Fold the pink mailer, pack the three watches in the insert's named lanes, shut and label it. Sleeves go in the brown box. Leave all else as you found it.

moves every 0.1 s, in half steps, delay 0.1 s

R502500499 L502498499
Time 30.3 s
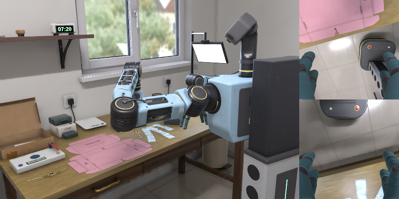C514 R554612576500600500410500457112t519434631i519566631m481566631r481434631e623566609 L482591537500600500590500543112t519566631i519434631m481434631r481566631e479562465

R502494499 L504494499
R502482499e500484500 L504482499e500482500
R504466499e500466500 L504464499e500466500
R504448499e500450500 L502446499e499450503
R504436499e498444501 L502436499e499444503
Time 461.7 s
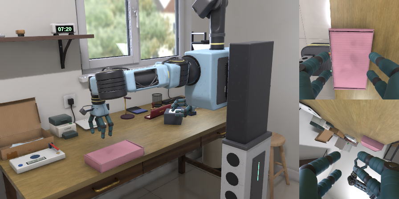C514 R536609627409525468540551424027t519478631i519522631m481522631r481479631e656570623 L443603532501600500432501573066t519541631i519459631m481458631r481541631e470537462

R599512591562528509500
R598514590565524504500 L499498499
R595516587565522498500
R591518585567518494500
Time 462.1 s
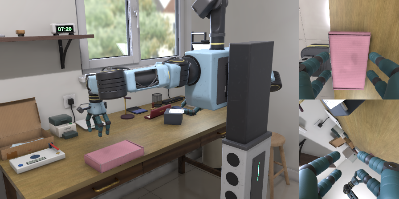C514 R552610643404525491525576441028t519478631i519522631m481522631r481478631e666568611 L441601532500600500432500573066t519541631i519459631m481458631r481541631e470536462

R587518580567516491500
R582518574564512488500
R574516565559508488500 L501498499
R563514556549506489500
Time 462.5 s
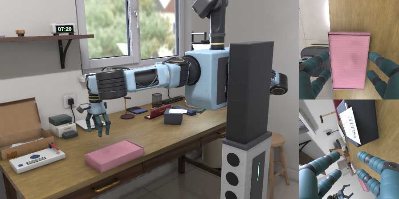C514 R565613657405529509525592470028t519478631i519522631m481522631r481478631e669570601 L441601532500600500432500573066t519541631i519459631m481458631r481541631e470536462

R547510544539504492500
R530506527524502494500
hold
hold
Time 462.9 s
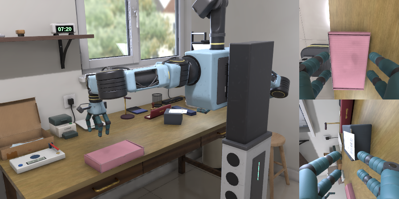C514 R574615665406530519529595492028t519478631i519522631m481522631r481478631e668573597 L441601532500600500432500573066t519541631i519459631m481458631r481541631e470536462

hold
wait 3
L500500497
R500498497
hold
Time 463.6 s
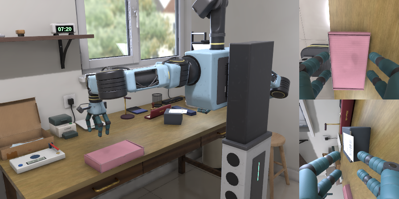C514 R574615665407530519530595494028t519478631i519522631m481522631r481478631e668573596 L441601532500600500432500573066t519541631i519459631m481458631r481541631e470536462

hold
hold
R493506501t500502499i500498499m500497499r500502499
R483514505t500506498i500493498m500492498r500508498
R473522505t500503499i500497499m500496499r500504499
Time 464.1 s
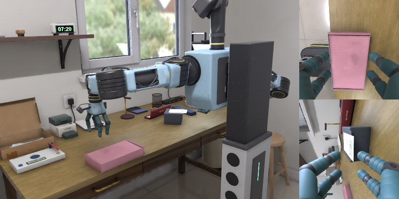C514 R574615665407530519530595494026t519479631i519521631m481521631r481479631e668574597 L441601532500600500432500573066t519541631i519459631m481458631r481541631e470536462

R467526508t500506499i500492498m500492498r500509498
R464528508t500498501i500502501m500503501r500497501
R461528508m500503501
R460524509
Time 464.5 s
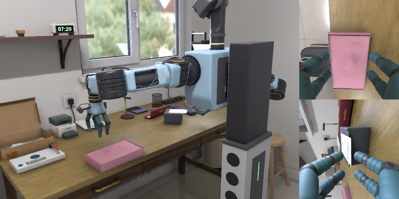C514 R568620667407530519529595494018t519482630i519517630m481517630r481484630e664577600 L441601532500600500432500573066t519541631i519459631m481458631r481541631e470536462

R457520509
R458514507
R461508508
R468504507
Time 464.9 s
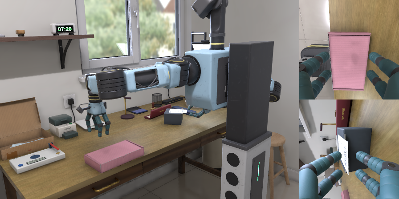C514 R562623668407530519529595494023t519480631i519519631m481519631r481480631e660580603 L441601532500600500432500573066t519541631i519459631m481458631r481541631e470536462

R476500503
R486500502
hold
hold
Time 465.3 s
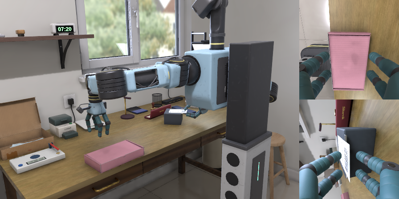C514 R557623669407530519530595494023t519480631i519520631m481520631r481480631e658581606 L441601532500600500432500573066t519541631i519459631m481458631r481541631e471536462

hold
hold
Rt500505500i500496500m500496500r500505500
hold
Rt500505500m500496500
